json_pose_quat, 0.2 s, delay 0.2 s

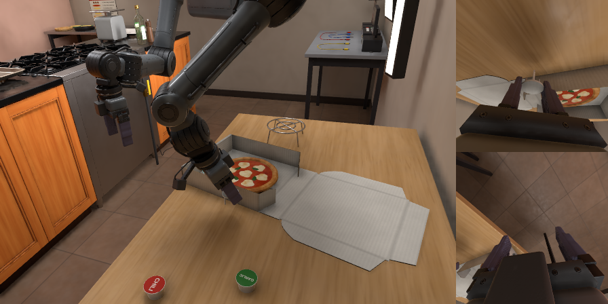R 464 19 164, 0 0 -100, 0 -100 0, 94. L 343 377 81, -42 11 -90, -25 -97 0, 41. Base. Camera 767 894 563, -55 -68 -48, -76 65 -5
{"right": {"position": [0.464, 0.019, 0.164], "rotation": [0.000, 1.000, 0.000, 0.001], "gripper": 0.094}, "left": {"position": [0.343, 0.377, 0.081], "rotation": [0.027, -0.968, 0.121, 0.218], "gripper": 0.041}, "base": [0.000, 0.000, 0.000]}

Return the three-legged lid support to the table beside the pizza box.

{"right": {"position": [0.463, 0.019, 0.164], "rotation": [0.000, 1.000, 0.000, 0.000]}, "left": {"position": [0.344, 0.378, 0.032], "rotation": [0.029, -0.968, 0.129, 0.213], "gripper": 0.039}}
